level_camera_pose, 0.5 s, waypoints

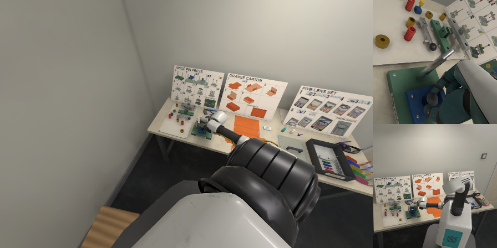R 121 721 549, -2 100 -1, -45 0 89, 10, tips 15 29 124, 15 63 125, 7 45 63, -10 42 56, -22 42 51. Base. Head -41 51. Camera 763, 0 78 63, 100 0 0
R530680387498600499455500589010t500500500i500500500m500500500r500500500l500500500 B500500500 E500500

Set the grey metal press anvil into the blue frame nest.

R530681387498600499455500589000t500505499i500494498
